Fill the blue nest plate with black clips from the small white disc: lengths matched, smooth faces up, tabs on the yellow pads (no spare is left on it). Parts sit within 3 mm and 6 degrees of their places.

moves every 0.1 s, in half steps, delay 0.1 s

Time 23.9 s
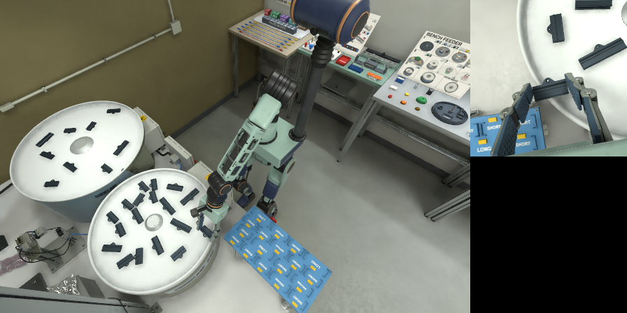C555 R467736322473592470425500566062e532613390

R609514441500504500500
R611516441
R611518443498502500500
R609520443498504500500e588550486
R595520450500504500500
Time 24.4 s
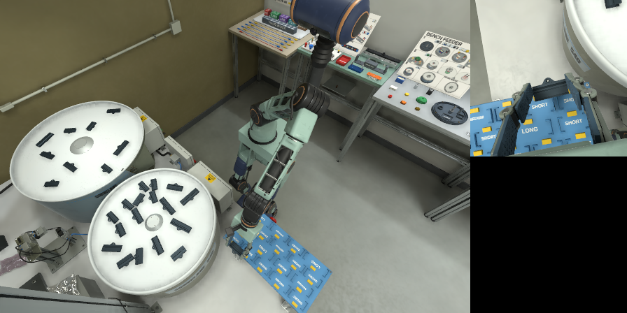C555 R497740306472592471427499568062e556622385

R581520458500502500500
R563518466
R547518475498502498500
R532516483
R518516492
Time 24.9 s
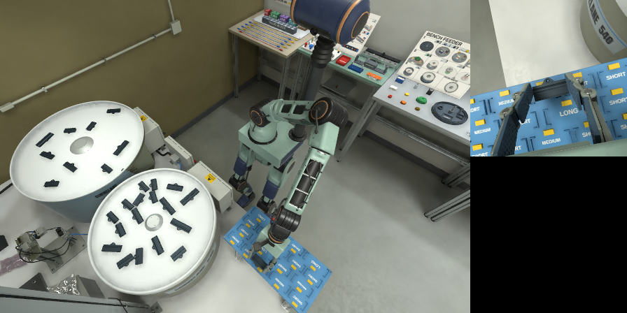C555 R518745296471592472429499570062e571633382

R508510496
hold
hold
hold
R502508500
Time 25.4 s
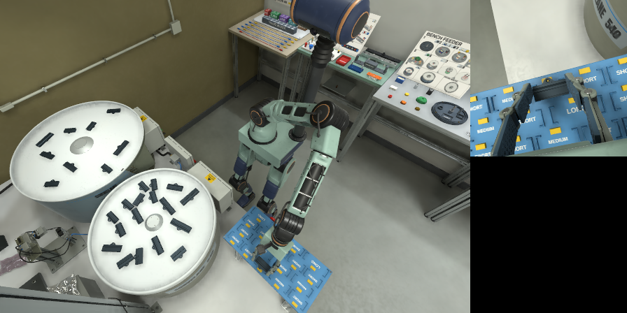C555 R520747294472592471429500570062e572635381

R502514498500500502500
R502516496498500502500
R502514496
R500510500
R500508500
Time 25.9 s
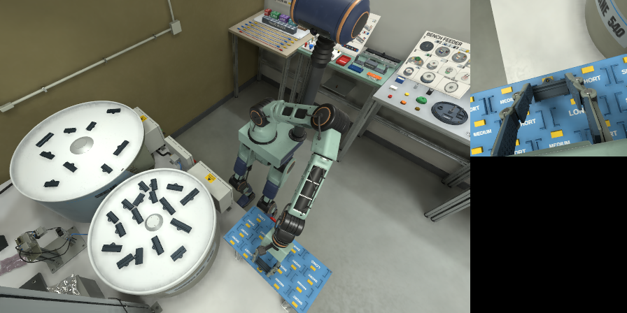C555 R521750294471591471429500570062e573637380

hold
hold
hold
R500500500500500500514
R500500500500500500504
R500494500
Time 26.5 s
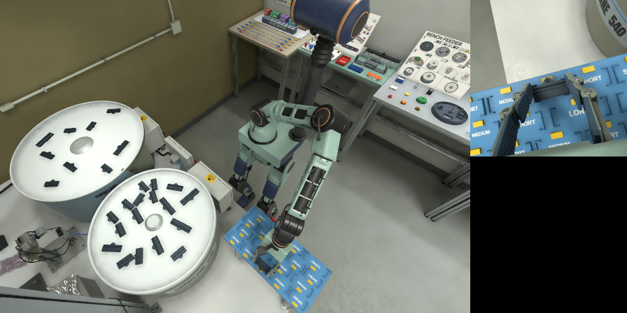C555 R521751294471591471429500570064e573638380

R500486500
R496476502
R488468502500502500500
R464466503498506502500
R436472508498510504500
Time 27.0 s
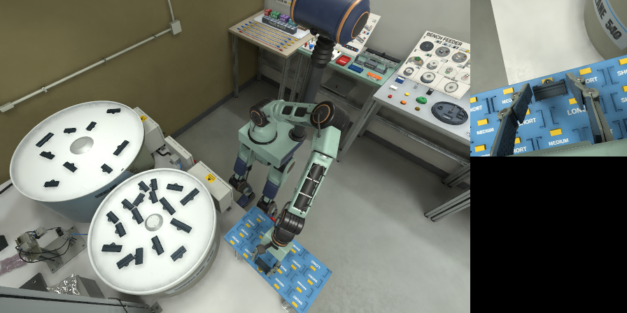C555 R519746294471591471429500571066e572635381

R406480512496514504500
R384480513494518506500
R374482515494520506500e465502477
R372484517496520506500
R372486517496520508500
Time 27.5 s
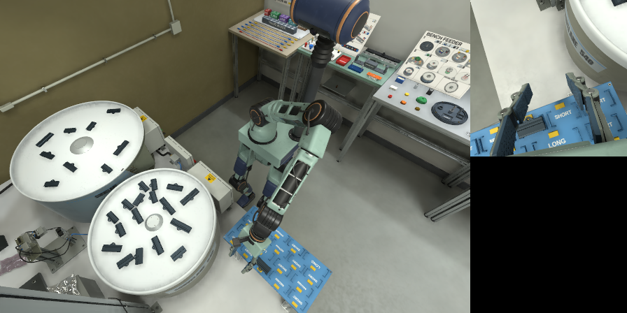C555 R494740297463589472440500580066e564633378

R372486515494520508500
R372488515494520508500
R368488517496520508500
R370490517496520508500
R370490517496520510500
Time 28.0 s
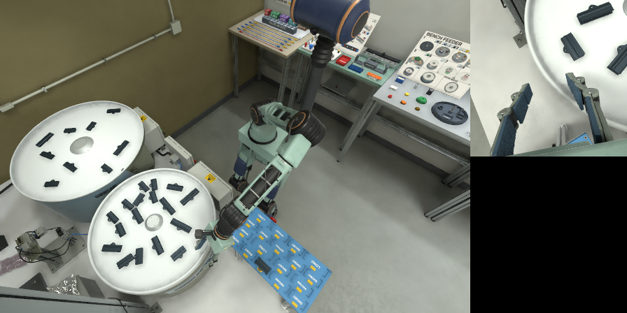C555 R459737302452585477456500590066e550636370

R374492515496518510500
R374492515496518510500e441542469
R370492517496520510500e437548470
R372494517496520508500e429550474
R370494517496520510500
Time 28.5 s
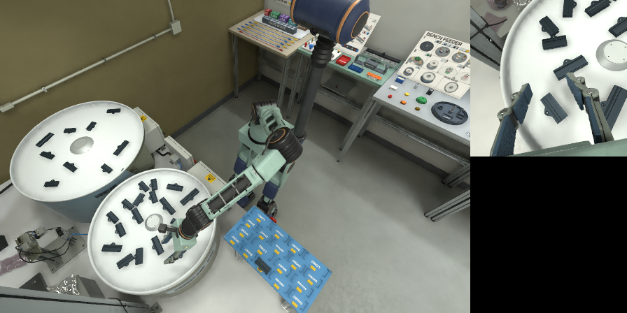C555 R420734307441579485476500597066e529649360

R372496517498518510500
R372496515498518510500
R370498517496520510500
R378500517498518510500
R392502513498516508500
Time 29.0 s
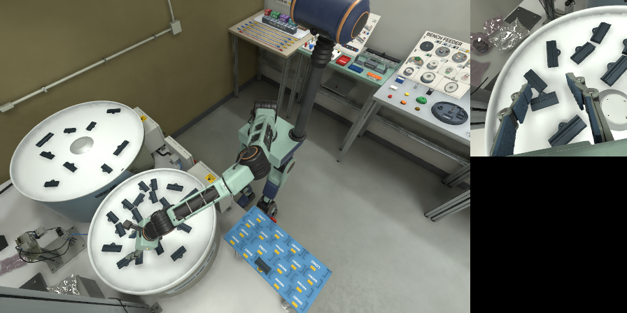C555 R388733311434575495492500600066e509663358

R412504508498512506500
R430506508498508506500
R452508505498506506500
R470510503
R484508500500502502500
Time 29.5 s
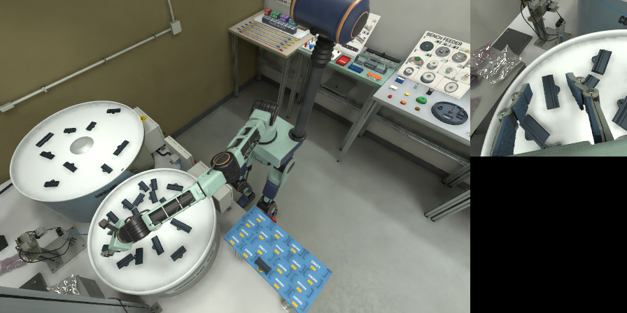C555 R366735315430571503504500600066e486678364

hold
hold
hold
R500516498498500500483
R502532498
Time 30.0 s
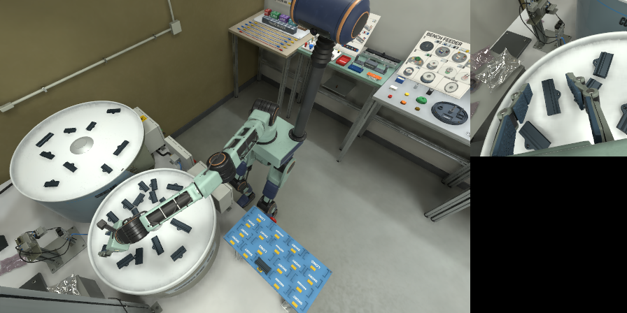C555 R364736315429571504505500600066e483680365

R502538500500500500500
R502532498
R500526500
R500520500
R500514500
